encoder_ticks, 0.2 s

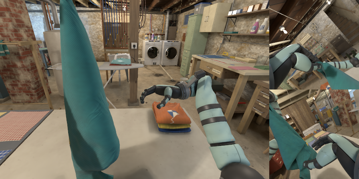R joints 79 23 8 64 146 -125 71, 573 -76 285, -73 64 -24, 65 76 5, 46, tips 13 10 105, 18 68 105, 3 68 105. L joints 119 34 11 58 141 -140 42, 505 100 546, 0 -54 -84, -15 83 -53, 0, tips 15 -32 105, 19 -43 106, 5 -40 105. Torso joints 140. Base. Head -3 9. Camera 237 -5 481, 91 -5 -41, -5 -100 1
2951,2313,2138,2775,3709,625,2858,46,13,10,105,18,68,105,3,68,105,3403,2429,2175,2703,3656,455,2523,0,15,-32,105,19,-43,106,5,-40,105,140,0,0,2048,2014,2147

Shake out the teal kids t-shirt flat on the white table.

2966,2293,2127,2743,3707,635,2856,46,13,10,105,18,69,105,4,68,105,3418,2435,2166,2656,3721,421,2492,0,15,-54,96,16,-28,99,4,-33,101,140,0,0,2048,2014,2148
